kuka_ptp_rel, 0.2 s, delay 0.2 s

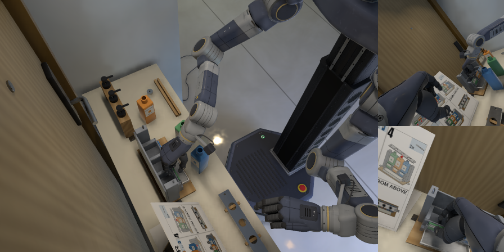R joints 20 47 -73 83 15 -67 68, 574 -5 102, 8 23 -97, 99 -10 5, 6, tips 15 31 124, 15 62 125, 6 43 74, -10 41 65, -21 39 59. L joints 20 18 29 112 67 -104 -54, 438 265 254, 44 -37 -82, -63 53 -57, 26, tips 15 -19 124, 15 -75 125, 6 -43 74, -10 -41 66, -21 -39 60. Torso joints 630. Base. Camera 707 345 1058, -23 -44 -87, -87 49 -1

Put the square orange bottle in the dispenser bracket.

R: PTP_REL {A1 3.57, A2 1.81, A3 -1.70, A4 3.94, A5 0.93, A6 -6.08, A7 -3.86}
R: GRIP(19.8)
R: SET_thumb({thumb_x 0.0, thumb_y -10.6, thumb_z 1.0})
R: SET_index({index_x 0.7, index_y 10.6, index_z 0.9})
L: PTP_REL {A1 0.04, A2 0.10, A3 0.00, A4 -0.01, A5 0.00, A6 -0.08, A7 0.07}
L: GRIP(25.9)
